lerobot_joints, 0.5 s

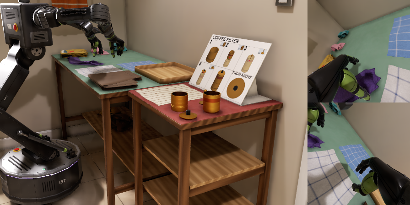R joints 107 70 -122 123 48 -46 62, 468 -268 890, 8 2 -100, 98 18 8, 38, tips 15 20 125, 24 73 125, 6 74 125, -10 41 66, -21 39 59. L joints 88 7 -103 90 53 -92 116, 515 -3 858, 1 0 -100, -88 -48 -1, 96, tips 15 12 123, 24 -106 124, 7 -106 126, -10 -40 66, -21 -39 60. Torso joints 381. Base. Camera -856 -1863 1243, 69 66 -31, 69 -72 -1
{"right_j1.pos": 106.7, "right_j2.pos": 69.7, "right_j3.pos": -122.4, "right_j4.pos": 122.7, "right_j5.pos": 47.9, "right_j6.pos": -45.8, "right_j7.pos": 62.0, "right_grip.pos": 40, "right_thumb_x.pos": 14.7, "right_thumb_y.pos": 20.0, "right_thumb_z.pos": 124.5, "right_index_x.pos": 24.1, "right_index_y.pos": 73.2, "right_index_z.pos": 125.0, "right_middle_x.pos": 6.2, "right_middle_y.pos": 73.6, "right_middle_z.pos": 125.2, "right_ring_x.pos": -9.8, "right_ring_y.pos": 40.6, "right_ring_z.pos": 65.8, "right_little_x.pos": -21.5, "right_little_y.pos": 39.2, "right_little_z.pos": 59.4, "left_j1.pos": 87.9, "left_j2.pos": 7.4, "left_j3.pos": -103.4, "left_j4.pos": 89.8, "left_j5.pos": 53.2, "left_j6.pos": -91.7, "left_j7.pos": 115.6, "left_grip.pos": 100, "left_thumb_x.pos": 14.9, "left_thumb_y.pos": 12.2, "left_thumb_z.pos": 123.0, "left_index_x.pos": 23.6, "left_index_y.pos": -106.2, "left_index_z.pos": 124.1, "left_middle_x.pos": 6.5, "left_middle_y.pos": -106.3, "left_middle_z.pos": 125.7, "left_ring_x.pos": -9.6, "left_ring_y.pos": -40.4, "left_ring_z.pos": 66.1, "left_little_x.pos": -21.3, "left_little_y.pos": -39.0, "left_little_z.pos": 59.9, "t1.pos": 380.9, "forward.pos": 0.0, "left.pos": 0.0, "turn_left.pos": 0.0}

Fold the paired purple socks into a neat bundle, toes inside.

{"right_j1.pos": 106.6, "right_j2.pos": 69.5, "right_j3.pos": -122.4, "right_j4.pos": 122.7, "right_j5.pos": 47.8, "right_j6.pos": -45.8, "right_j7.pos": 62.2, "right_grip.pos": 40, "right_thumb_x.pos": 14.6, "right_thumb_y.pos": 19.7, "right_thumb_z.pos": 124.5, "right_index_x.pos": 24.1, "right_index_y.pos": 73.4, "right_index_z.pos": 125.0, "right_middle_x.pos": 6.2, "right_middle_y.pos": 74.1, "right_middle_z.pos": 125.2, "right_ring_x.pos": -9.8, "right_ring_y.pos": 40.7, "right_ring_z.pos": 65.9, "right_little_x.pos": -21.3, "right_little_y.pos": 39.2, "right_little_z.pos": 59.4, "left_j1.pos": 85.8, "left_j2.pos": 8.2, "left_j3.pos": -104.7, "left_j4.pos": 90.5, "left_j5.pos": 51.1, "left_j6.pos": -90.8, "left_j7.pos": 116.9, "left_grip.pos": 100, "left_thumb_x.pos": 15.2, "left_thumb_y.pos": 11.9, "left_thumb_z.pos": 123.5, "left_index_x.pos": 23.6, "left_index_y.pos": -106.2, "left_index_z.pos": 124.2, "left_middle_x.pos": 6.5, "left_middle_y.pos": -106.4, "left_middle_z.pos": 125.6, "left_ring_x.pos": -9.7, "left_ring_y.pos": -40.5, "left_ring_z.pos": 65.6, "left_little_x.pos": -21.1, "left_little_y.pos": -39.0, "left_little_z.pos": 60.0, "t1.pos": 380.8, "forward.pos": 0.0, "left.pos": 0.0, "turn_left.pos": 0.0}
